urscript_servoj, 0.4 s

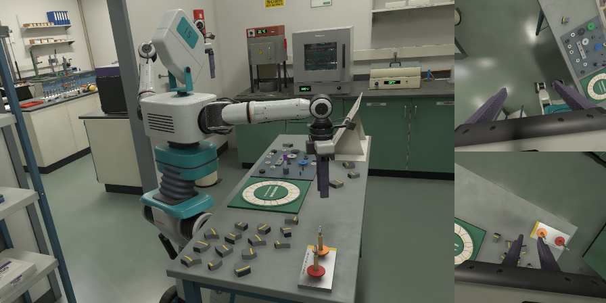R joints 68 142 -77 81 -73 92 -8, -29 -716 1021, -1 -1 -100, -78 -62 2, 38. L joints 157 24 -137 66 -35 108 -155, 438 243 1277, 0 0 -100, 0 -100 0, 128. Torso joints 345. Base. Camera -937 -1218 1519, 68 66 -32, 67 -73 -10
servoj([1.1820, 2.4831, -1.3367, 1.4088, -1.2828, 1.6030, -0.1344]) # right
rq_move(179) # right
servoj([2.7326, 0.4125, -2.3940, 1.1552, -0.6029, 1.8764, -2.7001]) # left
rq_move(0) # left
set_torso([0.345])
set_base([0.000, 0.000, 0.0000])

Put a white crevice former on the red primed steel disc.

servoj([1.1266, 2.4438, -1.2038, 1.7169, -1.2316, 1.5849, 0.2383]) # right
servoj([2.7327, 0.4140, -2.3943, 1.1573, -0.6027, 1.8752, -2.6996]) # left
set_base([0.000, 0.000, 0.0004])
